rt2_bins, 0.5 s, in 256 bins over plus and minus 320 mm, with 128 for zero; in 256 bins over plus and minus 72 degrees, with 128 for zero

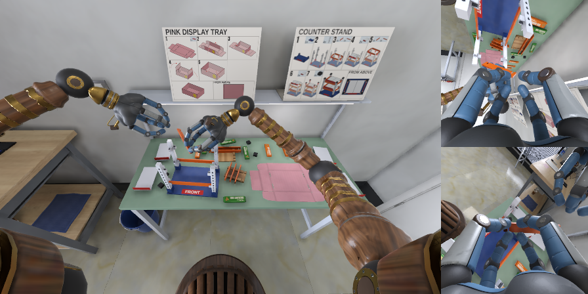R 571 130 300, -28 80 -54, 96 20 -20, 26, tips 0 -24 177, 22 -3 177, -2 22 177, -19 1 176. L 622 246 378, 24 -65 -72, 54 71 -46, 29, tips 0 25 179, 24 0 179, 0 -24 179, -24 0 179. Base. Head 0 46. Camera 117 2 765, 69 0 -72, 0 -100 0

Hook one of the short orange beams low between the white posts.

0 129 138 135 131 146 121 241 128 128 128 128 128 128 128 128 128 128 128 128 128 128 128 128 128 128 216 128 128 128 128 128 128 128 128 128 128 128 128 128 128 128 128 128
